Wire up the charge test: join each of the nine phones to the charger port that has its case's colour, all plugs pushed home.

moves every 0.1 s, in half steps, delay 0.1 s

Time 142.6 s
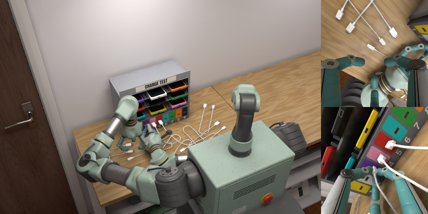C541 R473801559472507596504600494008t500487644i507509644m493508644e559790504 L459791520501600500493500600048t500532633i528484633m472485633e428751460

Rt500490501i512504501m488505501 L492510497500410500500
R504496499t500480502i523509502m478509502 L490512497500402500500e491492491
Rt500474502i533514501m474512502 L490510497500398500500e493492493
R504498501t500471501i529514501m474513501 L490512497500396500500e493492493
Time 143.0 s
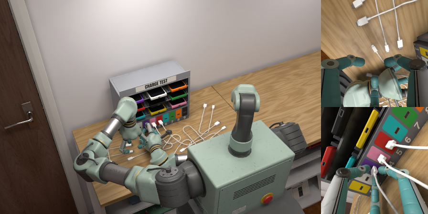C541 R473800559472507596504600494028t500476645i517512645m482512645e559790504 L457793520500600500451500587048t500532633i528484633m472485633e426749459

Rt500471501i525513501m475513501 L490510497500394500500e493492493
R505496493t500477500i518510501m479512500 L488512496500394500500e491488493
R509492479t500488500m481511500 L488512496500396500500e493488495
R514484458494502499500m484509499 L488512498500396500500e493488495
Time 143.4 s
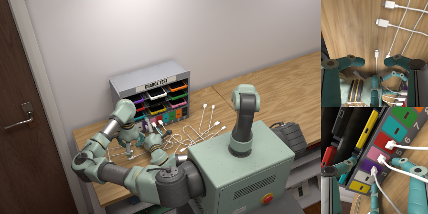C541 R473800558472507596504600494096t500442647i549528647m455526647e560790504 L455795520500600500411500546048t500532633i528484633m472485633e425747457

R521476436484502498500t500499500m495502500 L490512499500396500500
R526466417471500494500m501499500 L490510497500398500500
R531460410457500492500 L493510495500402500500
R533454410453494489500 L492508497500418502500
